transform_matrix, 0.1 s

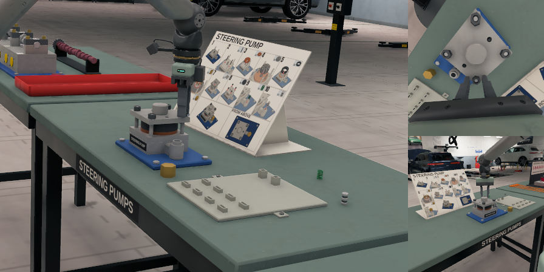R 602 -4 106, 0 0 -100, 65 76 0, 28. Base. Camera -182 -1392 460, 50 83 -25, 86 -50 7
matrix: -0.756 0.654 0.004 0.602 0.654 0.756 0.000 -0.004 -0.004 0.003 -1.000 0.106; gripper: 0.028
base: 0.000 0.000 0.000

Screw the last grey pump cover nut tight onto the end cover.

matrix: -0.861 0.508 0.005 0.602 0.508 0.861 0.000 -0.004 -0.004 0.003 -1.000 0.106
